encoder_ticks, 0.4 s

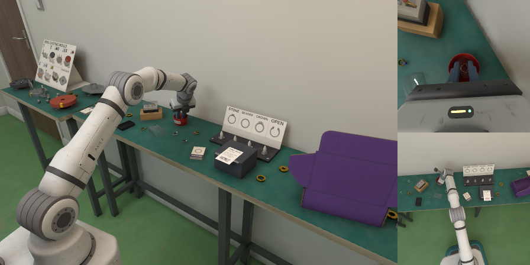R joints 2 52 60 -152 -55 -67, 817 54 838, 28 37 -89, 79 -62 -1, 20. Torso joints 352. Base. Camera -222 -592 1442, 77 41 -50, 45 -89 -3
2074,2639,2730,313,1423,1280,20,352,0,0,2048

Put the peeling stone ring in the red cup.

2073,2643,2739,317,1436,1273,18,352,0,0,2048
